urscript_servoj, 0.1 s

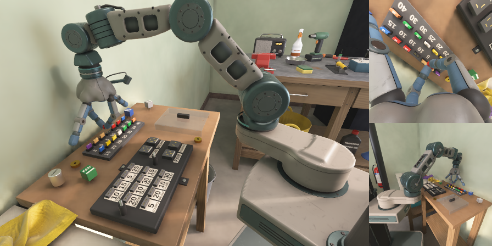R joints 1 -40 38 67 0 75 -79, 593 298 76, 0 0 -100, -48 88 0, 160, tips 0 -126 136, 9 0 154, 0 126 136, -10 0 154. Torso joints 529. Base. Camera 20 482 387, 63 -60 -50, -69 -72 -2
servoj([0.0117, -0.6982, 0.6548, 1.1773, 0.0010, 1.3097, -1.3874])
rq_move(0)
set_thumb([0.000, -0.126, 0.136])
set_index([0.009, 0.000, 0.154])
set_middle([0.000, 0.126, 0.136])
set_ring([-0.010, 0.000, 0.154])
set_torso([0.529])
set_base([0.000, 0.000, 0.0000])

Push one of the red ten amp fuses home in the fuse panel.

servoj([0.0072, -0.8302, 0.5351, 1.3505, -0.0050, 1.2608, -1.2455])
set_index([-0.008, 0.000, 0.143])
set_ring([0.007, 0.000, 0.144])
set_base([0.000, 0.000, 0.0002])
